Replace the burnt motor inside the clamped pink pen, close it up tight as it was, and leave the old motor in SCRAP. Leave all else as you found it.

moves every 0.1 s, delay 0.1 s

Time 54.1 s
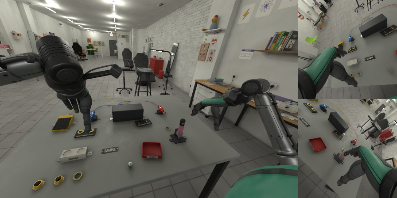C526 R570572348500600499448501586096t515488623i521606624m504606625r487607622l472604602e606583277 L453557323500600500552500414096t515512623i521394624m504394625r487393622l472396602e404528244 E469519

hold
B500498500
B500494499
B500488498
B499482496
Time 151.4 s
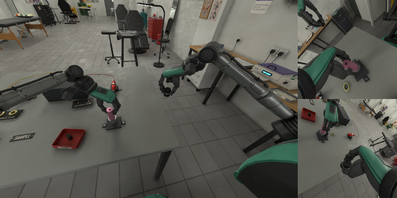C542 R526575346500600500418500557023t516528624i524565625m507566625r490543556l478542551e609559287 L459601337500600500400500506022t514472624i524434625m506437625r490458556l478458551e404548262 E480534

L501499500500545500500e551491529
L501499500500528500500
L500499500500513501500
hold
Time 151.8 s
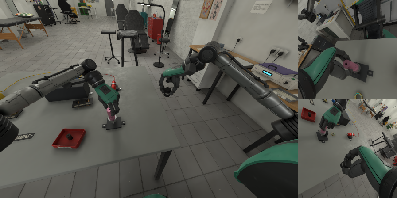C542 R526575346500600500418500557023t516528624i524565625m507566625r490543556l478542551e609559286 L459601336501600499417502556022t515473624i524434625m506437625r490458556l478458551e423546273 E480534

hold
L498499499501497501500t500486496i499507498m500506497r500499499
L497499498501494501500t500494499i499503499m500503499r500499500
L496499498500484501500t500501500i500499500m500500501r500501500
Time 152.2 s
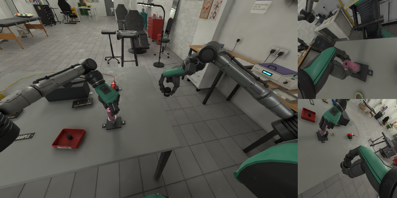C542 R526575346500600500418500557023t516528624i524565625m507566625r490543556l478542551e609559286 L459601336500600500417500555022t514472624i524434625m506437625r490458556l478458550e424546273 E480534

L497499499500473500500m500499500r500501500e467501483
L497500499500459500500t502502500i500498500m500499499
L497500499500448500500t501502500i500498500m500499499e449499466
L497500499500442500500t501504500i500496500m500498499
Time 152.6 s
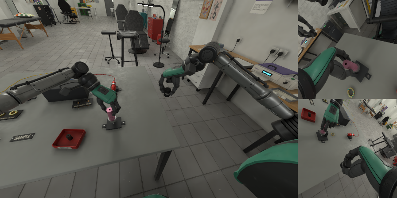C542 R526575346500600500418500557023t516528624i524565625m507566625r490543556l478542551e609559287 L458601336499600500401499515027t515474624i524432625m506434626r490458556l478458550e411547267 E480534

L498500499500442500500t500504500i500494500m500493499r500501502l501502502
L499499499500447500500m500493499r500501506l501502505e471483472
L500499499501452499500i500498500r500501505l500501504
L500499498501456499500i500501500m500499500l500501506
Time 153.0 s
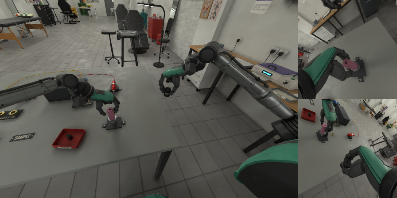C542 R526575346500600500418500557023t516528624i524565625m507566625r490543556l478542551e609559287 L458601336499600499419499442037t515478624i524426625m506426625r490460560l479460554e396543254 E480534

L501500498500459500500m500501501r500499504
L501499499500460500500l501501504
L501500499500457500500l500500502
L500499499500452500500r500500502l500500501
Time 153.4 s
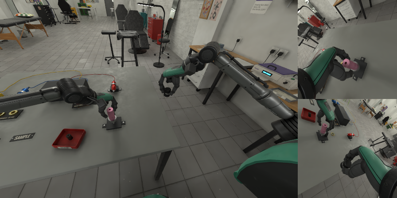C542 R526575346500600500418500557023t516528624i524565625m507566625r490543556l478542551e609559287 L458601335500600499465499407037t515479624i524427625m506426626r490459564l479461559e393536251 E480534

L500499500500448500500
L501499501501444501500r500501501
L501500500500442501500e534505532
L501500500500441501500
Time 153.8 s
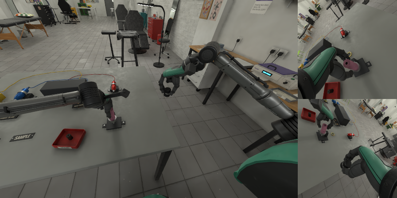C542 R526575346500600500418500557023t516528624i524565625m507566625r490543556l478542551e609559287 L458601335501600500527500404037t515479624i524427625m506427626r490459566l478461560e399538258 E480534

L501499500499442501500
L502500499499442501500e546512528
L502501498498441501500e548502526
L502501498498441501500e549489523
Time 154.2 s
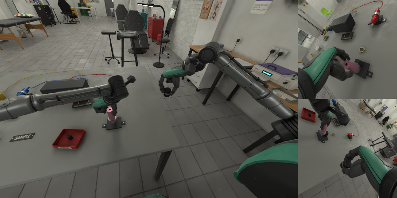C542 R526576346500600500418500557023t516528624i524565625m507566625r490543556l478542551e609559287 L458601336500600501593500464037t515479624i524427625m506427626r490460566l478461560e415542270 E480534

L501500499499444501500t500497500i500504500m500504500e546485518
L501498500500453500500t500496500i500505500m500505500e538490512
L501499500500465500500t500496500i500505500m500506500
Lt500496500i500505500m501506500e514500503
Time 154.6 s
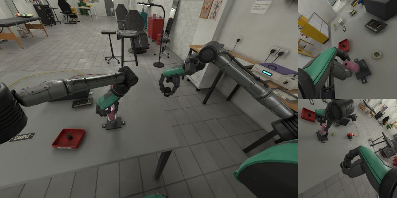C542 R526575346500600500418500557023t516528624i524565625m507566625r490543556l478542551e609559286 L458601335500600501594500535030t515476624i524431625m506431626r490460566l478461560e432538277 E480534

L500500499499500500500i500505500m501505500
L499499500500513500500i500501500m500501499
L499500499500523500500t501492498i499503499m500502498r500500498l500500498e484489496
L500500499500535499500t501485496i499506498m499505497r500500497l501500497
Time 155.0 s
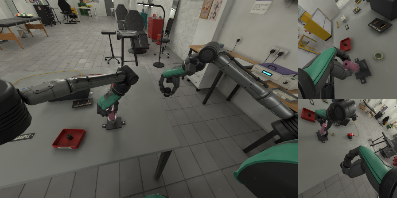C542 R526575346500600500418500557023t516528624i524565625m507566625r490543556l478542551e609559286 L458601335500600500595500532025t515475624i524434626m506435625r490460566l478461560e435537277 E480534

L499499499500545499500t501484496i499507498
L498499499500553500500t500484496i499509498m500507498r500500497l501499497
L498499499500558500500r500500497
L498499500500560500500l500500498
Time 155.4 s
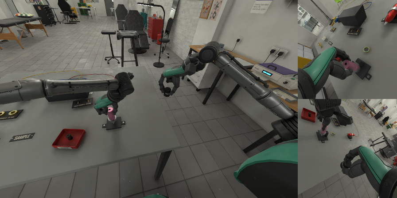C542 R526575346500600500418500557023t516528624i524565625m507566625r490543556l478542551e609559286 L458601335500600500595500468022t516473624i524435625m506437624r491460562l479460556e423531274 E480534

L499499500500561499500r499500497l500500498e456488472
L499499500500561499500l500500498
L499499499500560499500e461496468
L499500499501558499500i498509497r500499498l500499498e468498471
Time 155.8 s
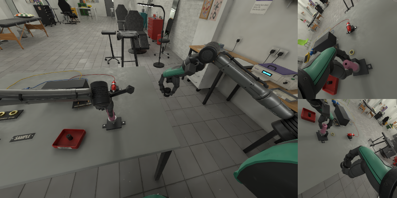C542 R526576346500600500418500557023t516528624i524565625m507566625r490543556l478542551e609559286 L458602336500600499538499407022t516472624i524434626m506437624r490460559l479460553e406527263 E480534

L500500500501555499500
L500499500500547499500
L500499500500540499500t499486496r500499499l500499499
L500499500500536499500
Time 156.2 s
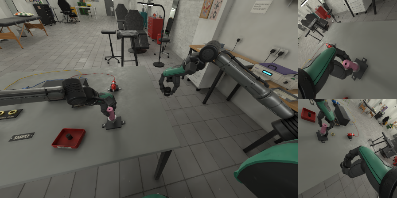C542 R526575346500600500418500557023t516528624i524565625m507566625r490543556l478542551e609559286 L458601336499600499467499405022t516472624i524434625m506436625r490459557l478459552e396526254 E480534

L500499500501536499500
L500499501501536499500r500499499e498531500
L500499501500536499500e502543503
L500499501500540499500e510546509
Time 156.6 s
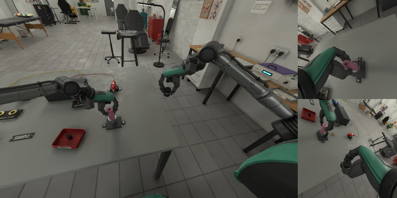C542 R526575346500600500418500557023t516528624i524565625m507566625r490543556l478542551e609559287 L458601336499600500426500433022t515472624i524434625m506436625r490458556l478458551e394533253 E480534

L500500501500549500500
L500499501500557500500
L501499501500560500500
L501499501500557499500
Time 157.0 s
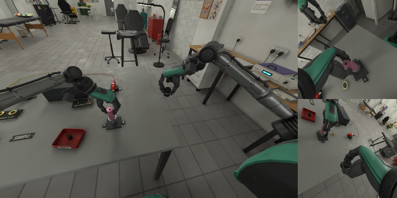C542 R526575346500600500418500557023t516528624i524565625m507566625r490543556l478542551e609559286 L458601336500600500400500498022t515472624i524434625m506436625r490458556l478458551e402547260 E480534

L501499501500548499500e553492532
L501499500500535500500
L501499500501519501500
hold
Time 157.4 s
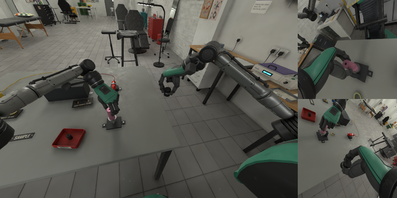C542 R526575346500600500418500557023t516528624i524565625m507566625r490543556l478542551e609559286 L459601336502600499416502555022t515473624i524435625m506436625r490458556l478458551e422546273 E480534

hold
L500499501
hold
hold
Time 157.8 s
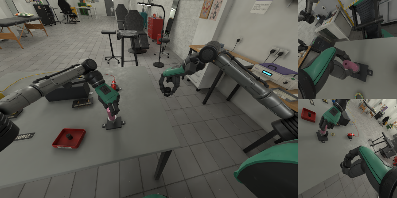C542 R526575346500600500418500557023t516528624i524565625m507566625r490543556l478542551e609559287 L459601336501600500418501557022t515473624i524435625m506436625r490458556l478458551e424546274 E480534

L499499500500498501500t500491498i499505499m500504499
L498499499500494501500t500498500i500501500m500501500
L497499499500484501500t500501500i500499500m500499500
L497499499500473500500t500501500i500499500m500499500
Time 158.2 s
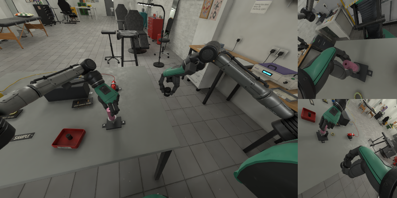C542 R526575346500600500418500557023t516528624i524565625m507566625r490543556l478542551e609559286 L459601336500600500415500552024t514473624i524434626m507435625r490458556l478458551e422546273 E480534

L497500500500459500500t501502500i500498500m500498500e455500473
L497500500500448500500t501503500i500498500
L497500499500442500500t500505500i500495499m500494499r500501502l500501502
L499500498500442500500t500504500i499495499m500494499r500501504l501502503e459488464
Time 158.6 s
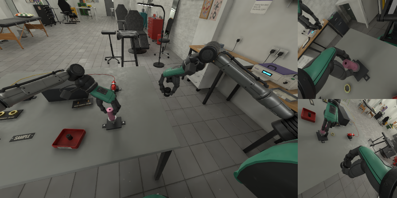C542 R526575346500600500418500557023t516528624i524565625m507566625r490543556l478542551e609559286 L458601336499600500400499495030t515476624i524430626m507432626r490458556l478458551e406546264 E480534

L500499499500447500500i499496499m500494499l501502506
L500499499501454500500i500499500m500498500r500501506
L500500499501458500500m500501501l500500503
L501500498500459499500r500501505l500500502
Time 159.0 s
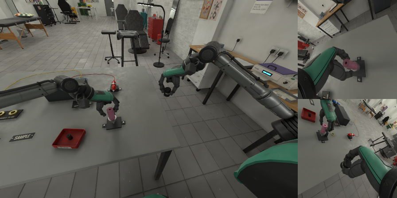C542 R526575346500600500418500557023t516528624i524565625m507566625r490543556l478542551e609559287 L457601336499600500428499430038t515479624i524426625m507426625r490459562l479461557e394540252 E480534

L501500498500460499500r500500502l500500502
L500500499500458500500r500500502
L500499499500453501500
L501499500500448501500
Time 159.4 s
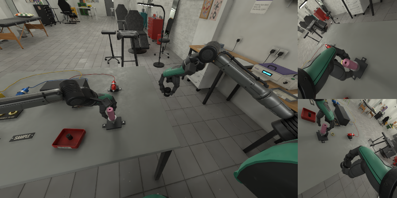C542 R526575346500600500418500557023t516528624i524565625m507566625r490543556l478542551e609559287 L458602335500600499478499402037t515479624i524427625m507427626r490460566l478460559e393535252 E480534

L501499500500445501500
L501500500500442500500e533504531
L501499500500441501500
L501500500499441501500
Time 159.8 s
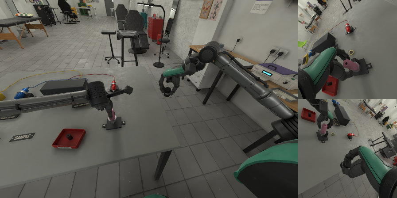C542 R526575346500600500418500557023t516528624i524565625m507566625r490543556l478542551e609559287 L458601335501600500554500416037t515479624i524427625m507427626r490460566l478460559e402537261 E480534

L501501499499442501500e545512528
L501501499499442501500e546508525
L502500498498441501500e548496522
L502500498498443500500t500497500i500502501m500504500e546489518
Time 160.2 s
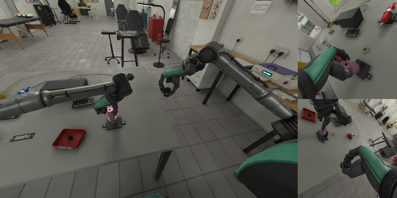C542 R526575346500600500418500557023t516528624i524565625m507566625r490543556l478542551e609559286 L458601335500600501598500481037t515479624i524427625m507427626r490460566l478460559e419541272 E480534

L501498500499452501500t500495500i500504501m500506500e540490513
L501499500500464501500i500504500
L501499500500482500500t500496500i500507500m500506500
Lt500501500i500506500m500506500
